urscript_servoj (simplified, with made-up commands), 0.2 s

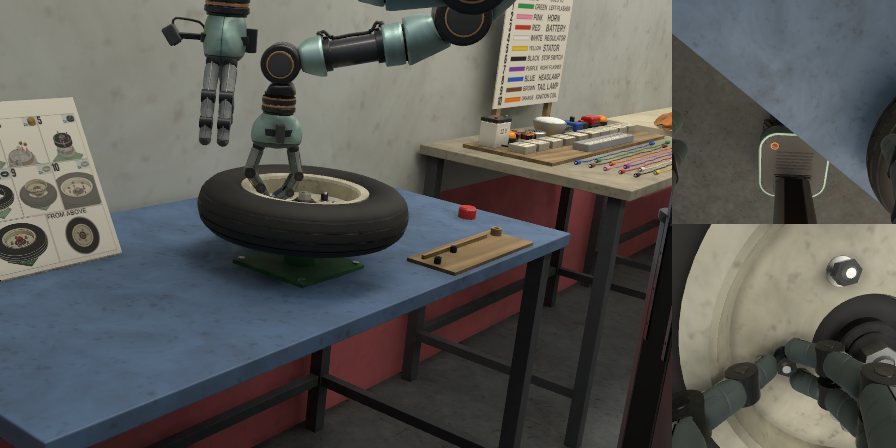R joints 34 2 42 2 -76 167, 576 -258 136, 0 0 -100, -98 -20 0, 6, tips 0 -13 145, 12 9 145, -12 11 146. L joints 49 -15 46 -10 -96 101, 638 90 314, 0 0 -100, 0 -100 0, 126, tips 0 75 145, 12 -74 147, -12 -74 147. Torso joints 939. Base. Camera 506 1303 528, -3 -96 -27, -100 1 9
right: servoj([0.5954, 0.0350, 0.7258, 0.0316, -1.3213, 2.9098])
right: rq_move(244)
right: set_thumb([0.000, -0.013, 0.145])
right: set_index([0.012, 0.009, 0.145])
right: set_middle([-0.012, 0.011, 0.146])
left: servoj([0.8557, -0.2648, 0.8022, -0.1741, -1.6732, 1.7557])
left: rq_move(0)
left: set_thumb([0.000, 0.075, 0.145])
left: set_index([0.012, -0.074, 0.147])
left: set_middle([-0.012, -0.074, 0.147])
set_torso([0.939])
set_base([0.000, 0.000, 0.0000])

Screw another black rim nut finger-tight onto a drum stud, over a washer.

right: servoj([0.5808, 0.0328, 0.7721, 0.0285, -1.3544, 2.4944])
right: rq_move(246)
right: set_thumb([0.000, -0.011, 0.144])
right: set_index([0.012, 0.010, 0.145])
right: set_middle([-0.012, 0.011, 0.145])
left: servoj([0.8541, -0.2650, 0.8056, -0.1747, -1.6747, 1.7552])
set_base([0.000, 0.000, -0.0001])
